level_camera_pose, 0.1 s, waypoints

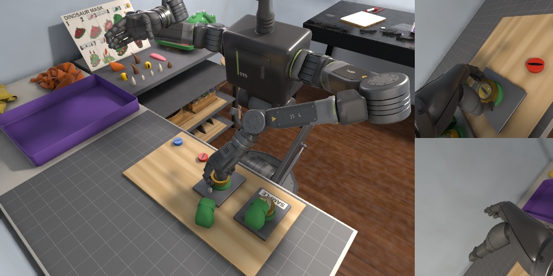R -221 299 760, -4 10 -99, -100 1 4, 96, tips 15 -12 123, 21 106 124, 4 106 125, -13 107 122, -28 104 102. L 28 681 580, 1 100 1, 91 -1 40, 53, tips 16 -14 124, 24 -82 125, 6 -82 125, -9 -41 58, -21 -40 52. Base. Camera 733, -1 67 75, 100 2 0
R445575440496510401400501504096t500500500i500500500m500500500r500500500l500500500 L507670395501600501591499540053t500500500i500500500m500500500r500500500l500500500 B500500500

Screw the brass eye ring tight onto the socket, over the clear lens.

L507670394500600501595500469038t497481497i499511499m500512498l500499499
